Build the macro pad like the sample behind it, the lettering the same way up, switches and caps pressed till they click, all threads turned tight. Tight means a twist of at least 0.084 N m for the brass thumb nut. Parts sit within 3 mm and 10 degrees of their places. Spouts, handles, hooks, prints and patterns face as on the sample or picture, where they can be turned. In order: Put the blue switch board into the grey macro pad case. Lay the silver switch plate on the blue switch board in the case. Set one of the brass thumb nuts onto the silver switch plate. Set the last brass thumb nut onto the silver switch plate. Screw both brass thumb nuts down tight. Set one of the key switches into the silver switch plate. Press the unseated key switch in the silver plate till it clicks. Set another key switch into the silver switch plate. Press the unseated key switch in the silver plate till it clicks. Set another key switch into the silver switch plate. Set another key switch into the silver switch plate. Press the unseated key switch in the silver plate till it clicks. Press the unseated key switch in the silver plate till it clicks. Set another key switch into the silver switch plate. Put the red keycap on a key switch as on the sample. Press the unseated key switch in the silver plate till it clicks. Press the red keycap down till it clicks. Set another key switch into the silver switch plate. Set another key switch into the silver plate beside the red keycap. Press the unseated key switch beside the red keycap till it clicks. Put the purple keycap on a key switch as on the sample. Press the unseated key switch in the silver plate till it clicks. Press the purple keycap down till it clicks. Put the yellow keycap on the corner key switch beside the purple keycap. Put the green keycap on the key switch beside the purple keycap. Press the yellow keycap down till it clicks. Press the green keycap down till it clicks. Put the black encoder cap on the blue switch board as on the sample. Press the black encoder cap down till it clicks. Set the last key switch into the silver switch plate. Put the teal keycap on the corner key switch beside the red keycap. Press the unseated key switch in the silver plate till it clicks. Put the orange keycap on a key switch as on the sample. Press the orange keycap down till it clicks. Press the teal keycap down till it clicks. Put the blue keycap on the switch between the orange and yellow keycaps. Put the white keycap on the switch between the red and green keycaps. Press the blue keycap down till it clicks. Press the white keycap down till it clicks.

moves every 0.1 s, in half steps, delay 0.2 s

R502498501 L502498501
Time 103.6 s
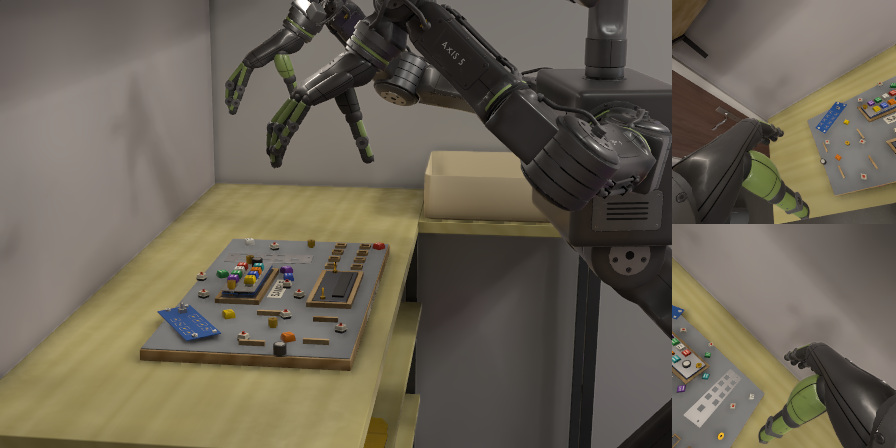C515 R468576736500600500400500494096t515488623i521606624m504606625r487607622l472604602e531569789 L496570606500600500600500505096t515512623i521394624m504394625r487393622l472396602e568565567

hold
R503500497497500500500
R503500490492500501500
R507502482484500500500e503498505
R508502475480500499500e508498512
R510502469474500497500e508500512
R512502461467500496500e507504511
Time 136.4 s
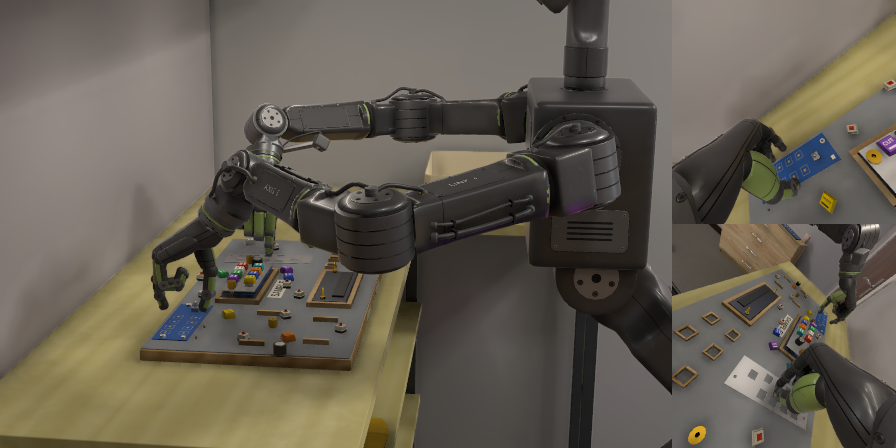C515 R471635719502600501495501400000t515539624i516553626m507544574r490540566l478539560e536586772 L443631639498600500599502486028t515483624i515424626m506456574r490459566l478461559e512586571

R557496498499500489500 L502490510500546500500t500496500i500504499
R564496499499500486500 L501492511500556500500t500500499i500505499
R565498497499500486500 L503492513502560501500t501496498i501509498m500500497r500500498l501500499
R555502496499500489500 L501492514502560501500t500498500i500502500m500500499r500501500l501500500
R540504499499500492500e515498513 L501492514500558500500t500495499i500503499m500500498r500500499l501500499
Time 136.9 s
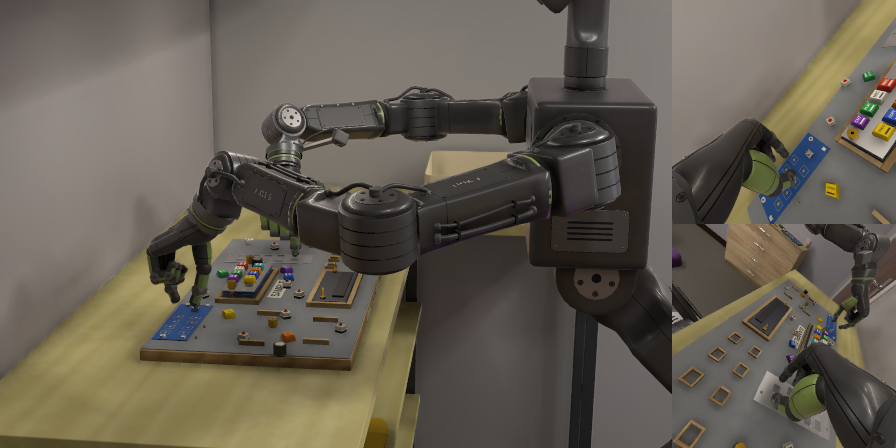C515 R485634718511599500495501400009t515530624i515564625m507544574r490540566l478540560e542586777 L443629642499600500585501448009t515471624i515438625m506456574r490459566l478461559e513586570

R523506501 L503494513499558502500t499501501i499495501m500500502r500500501l500500501
R508508499 L503494513499560502500t500502501r500500501
R503510500 L503494513500562500500
R501506498 L503494515500566500500i500499500
R500502500 L503496515499564502500
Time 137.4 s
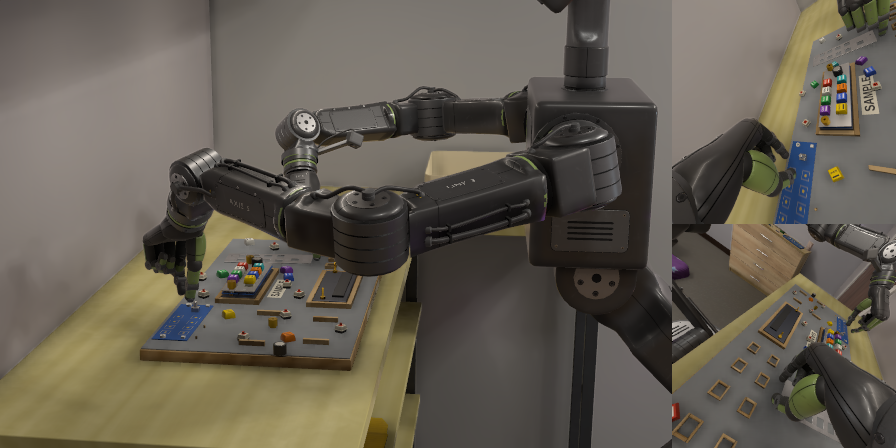C515 R492636718516599500495501400009t515530624i515564625m507544574r490540566l478540560e546586781 L444627646500600501544501410008t515469624i515437625m506456574r490460566l479461559e511587574

R500502500 L503496515499558502500
R497502500 L502496510499548502500
R492502501 L502496507499532502500
R487500500 L503498503500518500500
R482500500 L500500500500508500500
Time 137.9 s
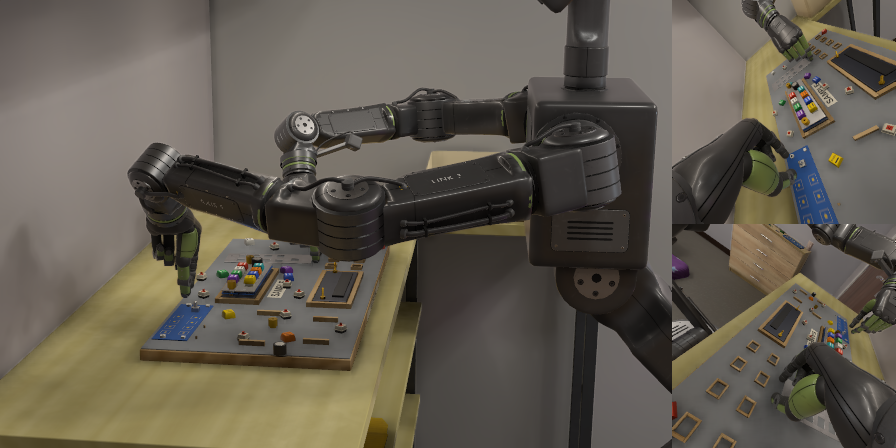C515 R492637718516599500495501400009t516530624i516563625m507544574r490540566l478540560e546587781 L444627649500600501493501400009t515470625i515437625m506456575r490460566l479461560e505587590

R476500501 L501502498
R470500501t498500500i499501500 L501500498
R462500502
R455500501
R453500503t497499501
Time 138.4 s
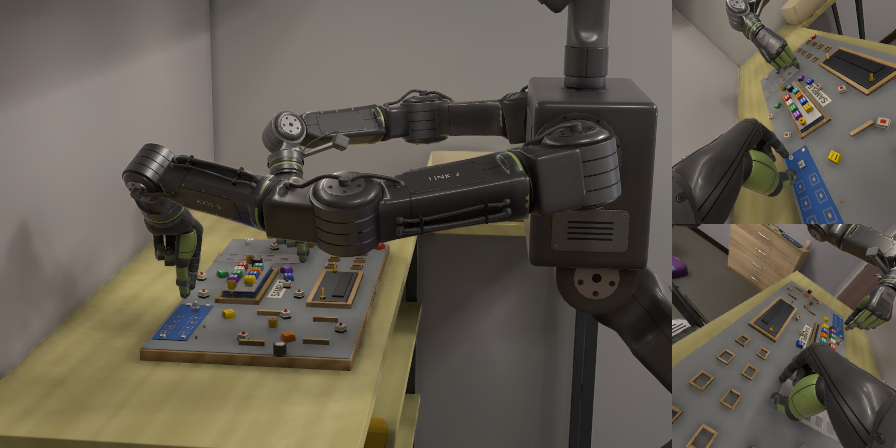C515 R485637718516599500495501400008t516530624i515563625m507544574r490540566l478540560e542587777 L444627650500600501487501401009t515470625i515437625m506456575r490460566l479461560e504587594

R456500502
R462500502
R470502501e478494474
R479502500
R483502502t496499500
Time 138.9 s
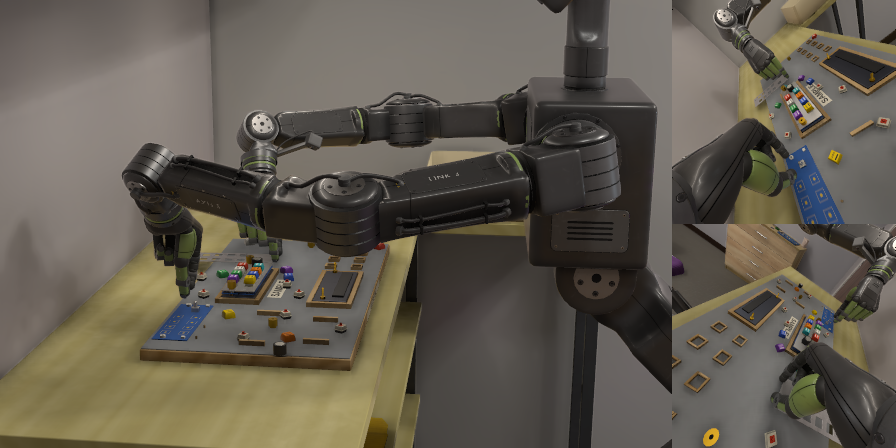C515 R473637719516599500494501400008t516531625i515564625m507544574r490540566l478540560e534587769 L444627650500600501487501401009t515470625i515437625m506456575r490460566l479461560e504587594

R489502501
R493502502t495498499
R497498500
R501492498t495498499
R504486498t498486500i500511500
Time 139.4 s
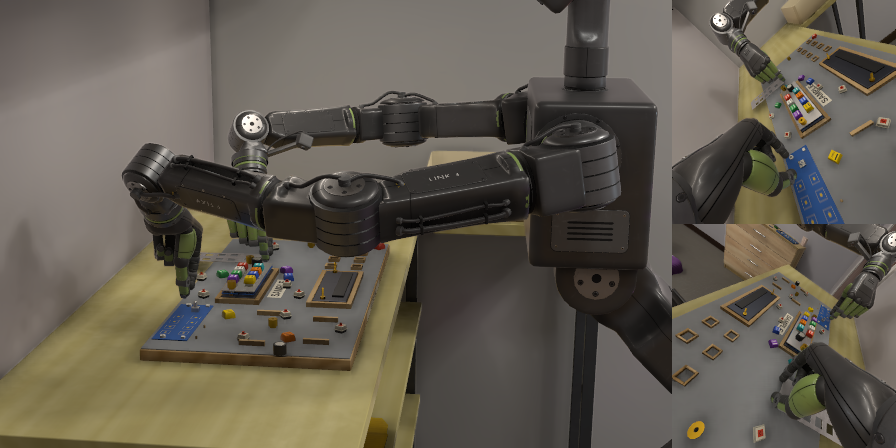C515 R470637719516599500494501400008t515531624i515564625m507544574r490540566l478540560e531586765 L444627650500600501487501401009t515470625i515437625m506456575r490460566l479461560e504587594

R503482500t502479500i500521500
R500482500500500503500t503482500
R490482499501500506500t503491500
R477484502501500508500i500503500
R467488501501500514500
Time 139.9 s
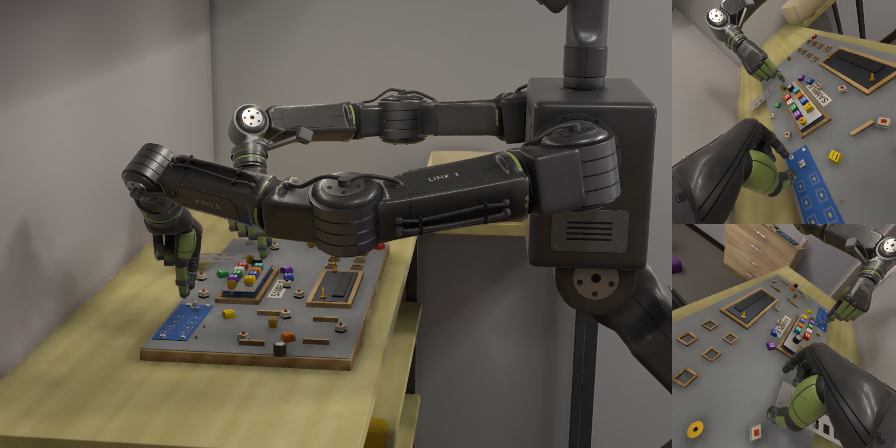C515 R469634719515599500495501400038t514510624i515583625m507544574r490540566l478540560e531585766 L444627650500600501487501401009t515470625i515437625m506456575r490460566l479461560e504587593

R462490502502500517500
R458490504502500517500
R456492502502500520500
R456494502502500520500
R458494504500500518500
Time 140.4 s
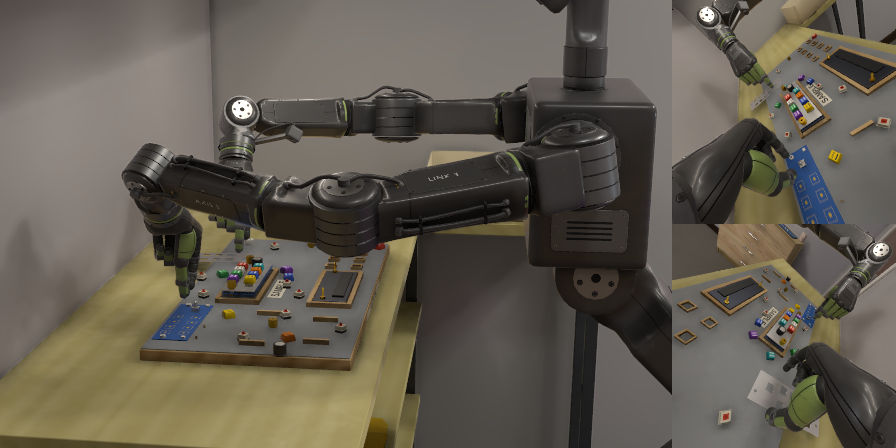C515 R458631720501600501494501400040t515509624i515585626m507544574r490540566l478540560e528584762 L444627650500600501487501401009t515470625i515437625m506456575r490460566l479461560e504587593

R463496503502500517500
R472498503501500514500
R480498502501500511500
R490498499
R498500499
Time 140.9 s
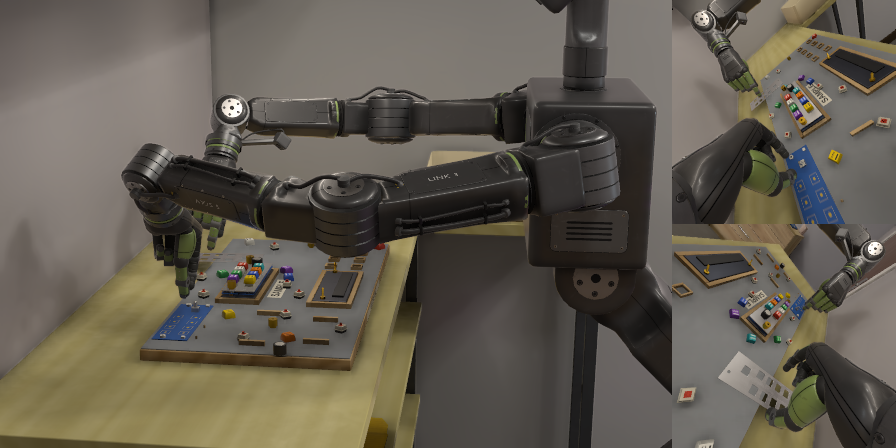C515 R447631721486599502494501400040t515509624i515585626m507544574r490540566l478540560e525583757 L443627650500600501487501401009t515470625i515437625m506456575r490460566l479461560e504587593

hold
R503498500
hold
R503498500
Re498496496
hold
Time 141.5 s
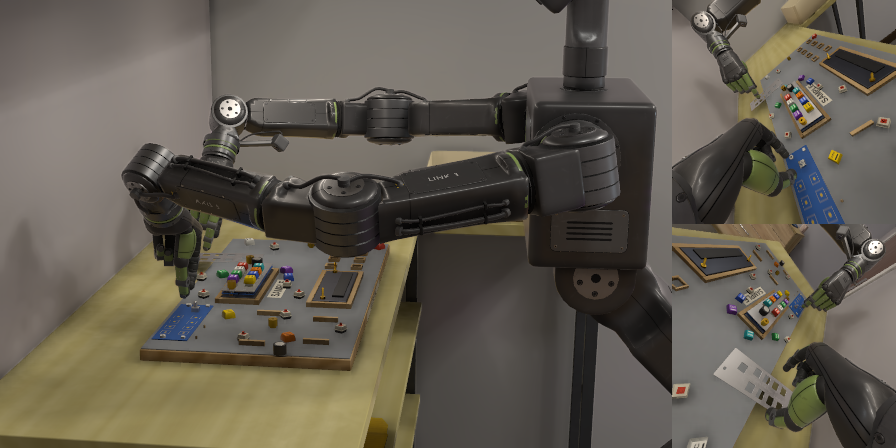C515 R446631721485599502495501400040t515509624i515585626m507544574r490540566l478540560e524583756 L444627650500600501487501401009t515470625i515437625m506456575r490460566l479461560e504587593

hold
hold
R500506500499498502500 L514504499500504500500
R499516502496498502500 L524510496503506500500e507506480
R500524500497498500500 L518516497
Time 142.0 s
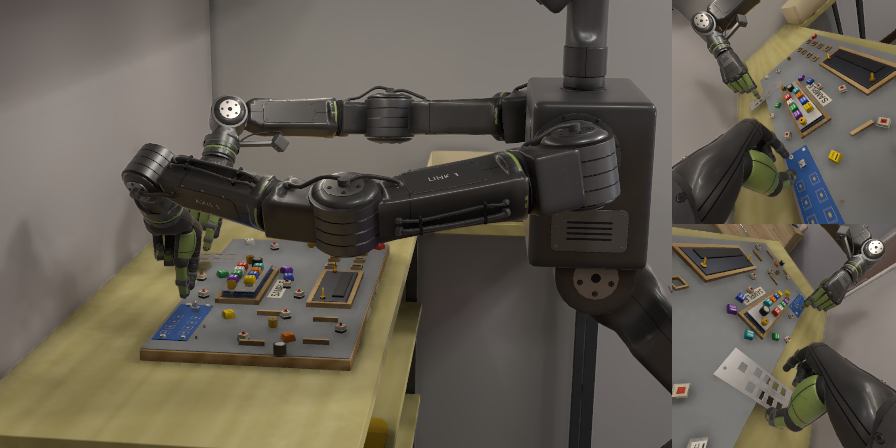C515 R446632721484599502495501400040t515509624i515585626m507544574r490540566l478540560e525583756 L444627650500600501487501401009t515470625i515437625m506456575r490460566l479461560e504587593

R501526498 L508518499
R501522498 L504518501
R503518500 L502514501
R504512501 L502508501
R504506501 L503504500
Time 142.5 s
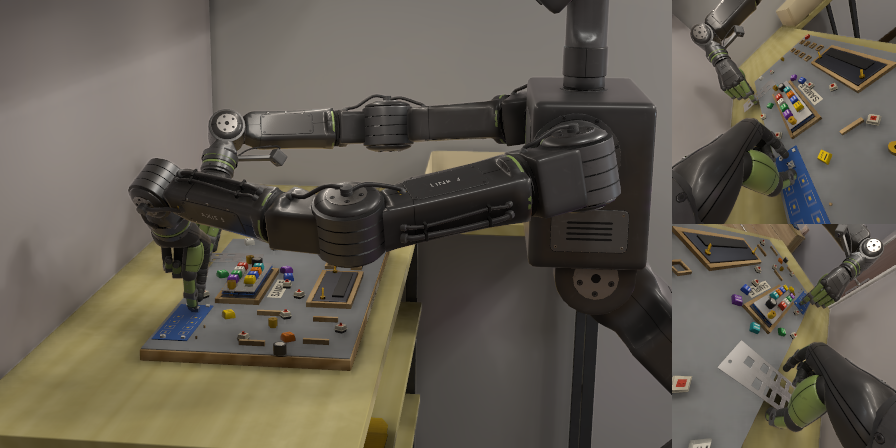C515 R445638721484599500496499400040t515509624i515585626m507544574r490540566l478540560e524586754 L446632649500600502485502401009t515470625i515437625m506456575r490460566l479461560e505589590

hold
hold
Rt500506500i500496500 Lt500494500i500504501
hold
Ri500496500 L503498500t500494500i501505500
Rt500504500i500495500 Lt500495500i501508500
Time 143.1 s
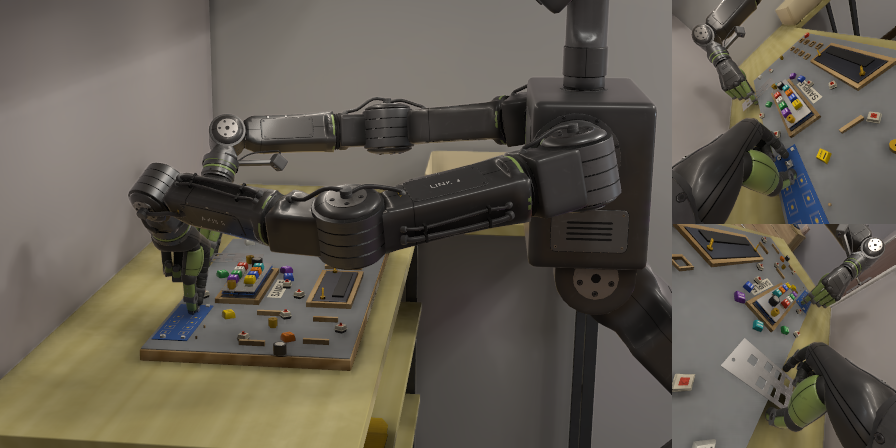C515 R445640721484599500496499400038t515510624i515584626m507544574r490540566l478540560e524587753 L446633650500600502485502401007t515469625i515437626m506456575r490460566l479461560e505590590

Ri500495500 Lt500495500
Rt500499500i500499500 Lt500497499i500504498
Rt500505499i500495499m500500499l501500499 Lt501492497i502508496m500500498r500500499l500500499
Rt501512498i501489498m500500497r500500497l501500497 Lm500500497r500500497l500500497
Rt501516498i502485498 Lt501489497i502509497m500500497
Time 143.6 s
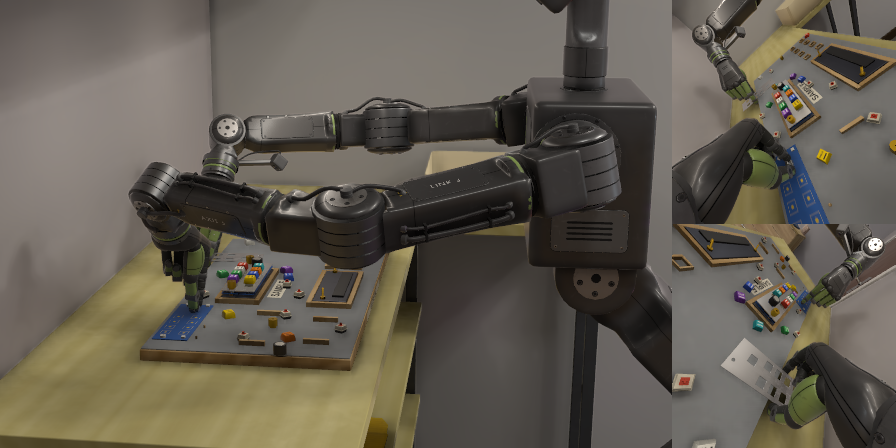C515 R445640721484599500496499400032t515515624i515579626m507544574r490540566l478540560e524587753 L446633650500600502485502401000t515464625i516443627m506456575r490460566l479461560e505590590

Rm500500497r500500497 Li501509498m500500497r500500497
Rt500513498i501489498m500500497r500500497l500500498 Lm500500497r500499498l501499498
Rt500512497i500491498m500500497l500500498
Rt500513497i500492498m500500497r500500497l500500498
Rt501514497i500493499m500500497r500500497l501501498
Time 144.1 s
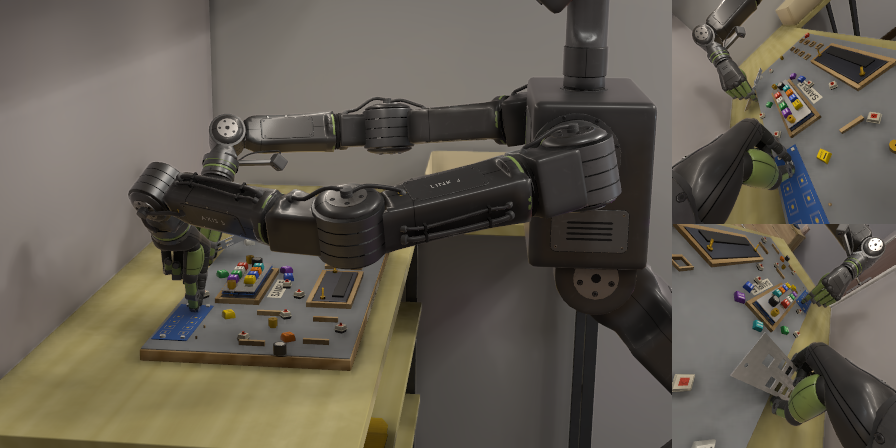C515 R445640721484599500496499400014t516526623i517565624m507544570r490540562l479540556e524587753 L446633649500600502485502401000t515462625i517445626m506456570r490460562l479460556e505590590

Rt501514497m500500497l500501498
R503496500m500500497r500501497l500501498 L503498500
R503492500m500500497l500500498 L503496500
R503486500 L503492500
R504482498t502515496i501491498m499501498r499501499l500501499 L503486500
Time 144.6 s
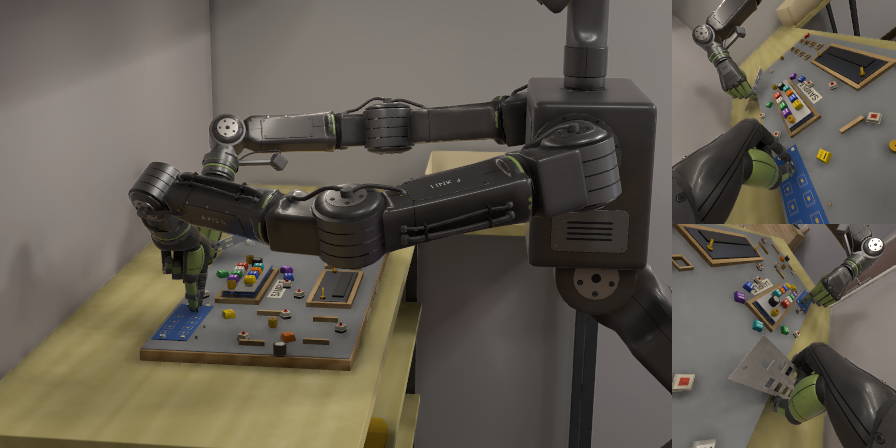C515 R445640721484599500496499400012t515527624i516563624m507544565r490540558l479541553e524587753 L446633649500600502485502401000t515462625i516445626m506456569r490459562l479460555e505590590

R504480498 L503482500t501489496i501510496m500500498r500499498l500500499
R503482500t500507498i500492498r499502499 L503482500t501490497m500500497r500500497l500500498
R503484500i501491498 L503486500t501492497i501508497m500500497r500500497
R504488498 Lm500499498r499499498l500499498
L503496500t501491497i501507498m500499498
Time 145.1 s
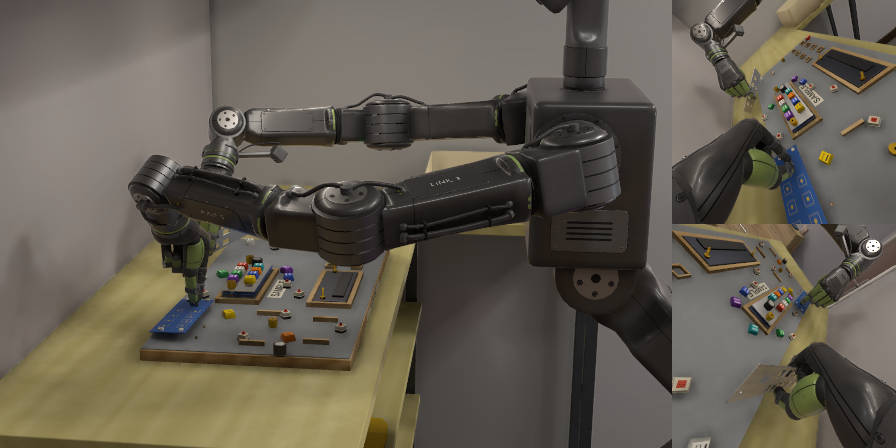C515 R445636721484599500496499400000t516539621i517559623m506544562r490542556l478542551e524586754 L446630649500600502485502401000t515461624i516446626m506456567r490459560l479460554e505588590

R503496500t502506499i501490497 L503496500r500499499
hold
Rt502507499
Ri500490496 L504494501
R503488500 L515478507
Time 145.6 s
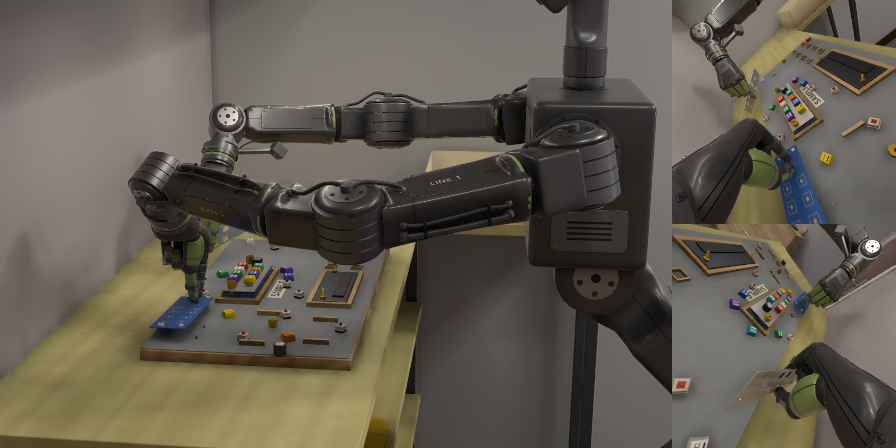C515 R445635721484599500496499400000t515539622i517557624m506544561r490543556l478542551e524585754 L447629649500600502485502401000t515461624i516445626m506455565r490458558l479459552e505588590

R506480499 L527462517
R518478500499494502500t503506498i501490497e508490515 L545456527
R534482500496488505500t504506498e514494533 L557458535
R551484498495482506500 L565466541500498500500
R565488500492476506500 L569474545
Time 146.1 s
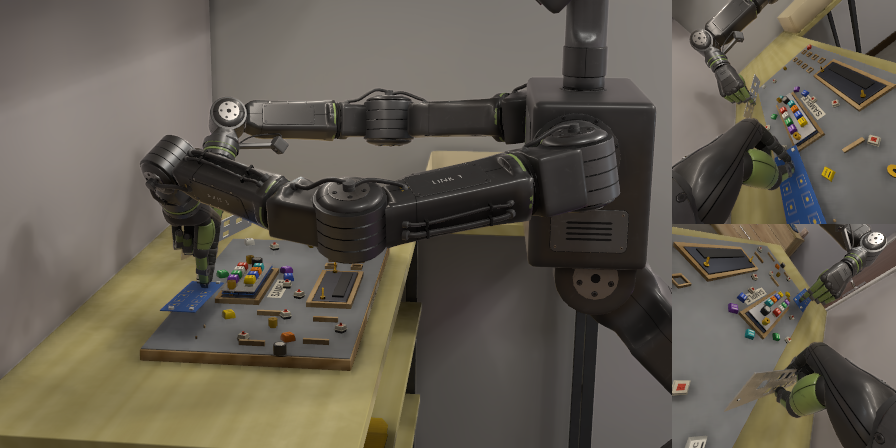C515 R446632721484599499498499400000t514540622i516557624m507544561r490543556l478542551e525584756 L452623653500600502485502401000t515461624i516445626m506455564r490458558l479459552e505587586

R575494500491472508500 L572480545
R581496500489468507500 L572484545502498501500e502496491
R582496498489468507500 L571490543e501496496
R582498498489468507500 L571494543e500498500
R581500497488466505500 L571498543e498500506
